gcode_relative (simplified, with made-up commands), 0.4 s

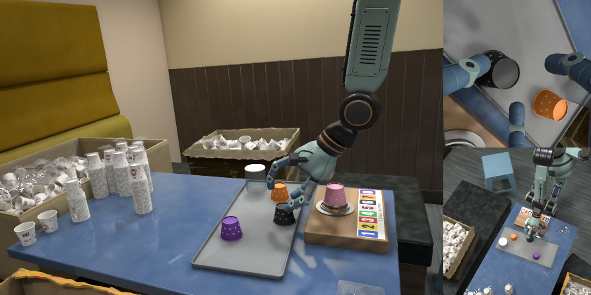R 537 150 72, 62 8 -78, 50 -81 31, 60, tips 0 -37 147, 33 19 146, -33 19 146. Camera 284 823 419, 50 -81 -29, -86 -49 -10

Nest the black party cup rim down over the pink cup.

G91 G1 X13.6 Y2.6 Z-21.3 A0.0 B0.0 C0.0 S43.8
M100 (thumb) 0.0 0.7 -0.1
M100 (index) 0.2 -0.2 -0.1
M100 (middle) 0.1 0.7 -0.1
